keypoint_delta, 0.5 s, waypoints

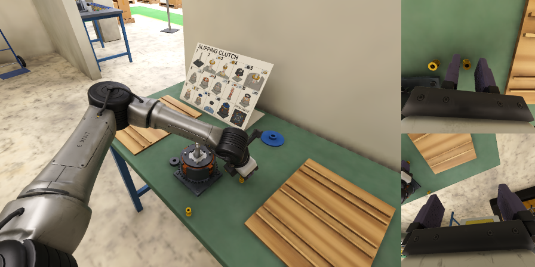R 320 174 109, 0 100 0, 51 0 -86, 94. L 142 514 407, 35 91 23, 56 0 -83, 28. Base. Camera 566, 0 65 76, 100 0 0

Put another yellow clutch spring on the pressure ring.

L504522494496500518484500508 B500500500
